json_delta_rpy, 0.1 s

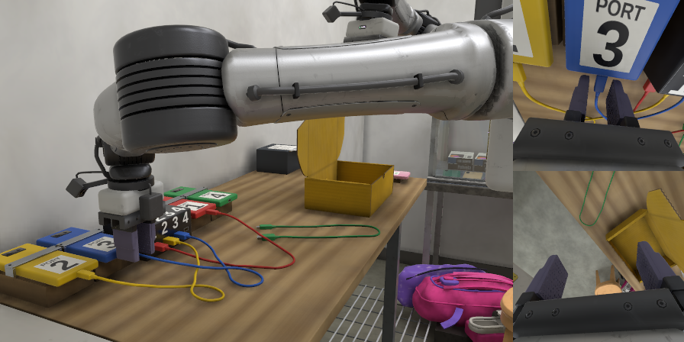R 329 -158 314, 11 20 -97, 88 -48 0, 94. L 577 261 49, 0 0 -100, -2 -100 0, 26. Base. Camera 83 812 330, 44 -87 -21, -89 -45 -1

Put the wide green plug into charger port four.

{"left": {"position": {"x": -4.6, "y": -2.4, "z": 8.9}, "rotation": {"roll": 0.0, "pitch": 0.0, "yaw": 0.5}}}
